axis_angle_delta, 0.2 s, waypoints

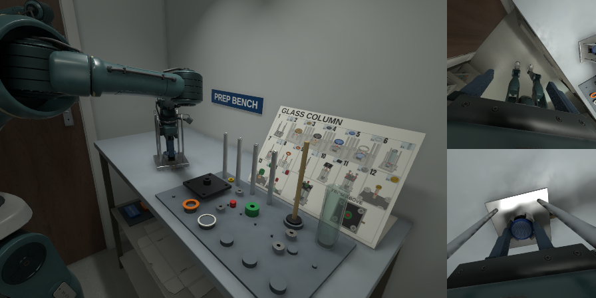R 514 -246 51, 0 0 -100, -80 -60 0, 46. L 393 137 338, 0 0 -100, 0 -100 0, 110. Base. Camera -299 -676 412, 91 22 -36, 25 -97 3

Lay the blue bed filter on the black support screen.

right position: 0.0 0.0 -0.6; rotation: -0.03 -0.06 -1.00 0.7; gripper: 3.6
left position: 0.0 0.0 -0.1
base: -0.1 0.0 0.0
